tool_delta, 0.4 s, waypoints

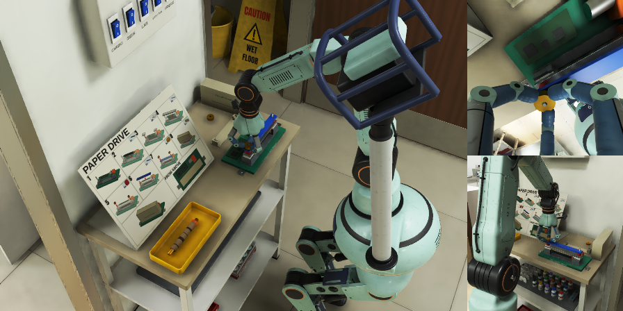R 43 1192 1174, 0 100 0, 100 0 -3, 19, tips 0 -18 132, 16 3 132, -14 12 132. Base. Camera 1272, 0 72 69, 100 0 0

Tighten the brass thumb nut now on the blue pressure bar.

R499500493500500500515t500491500i508507500m492503500 B500500500
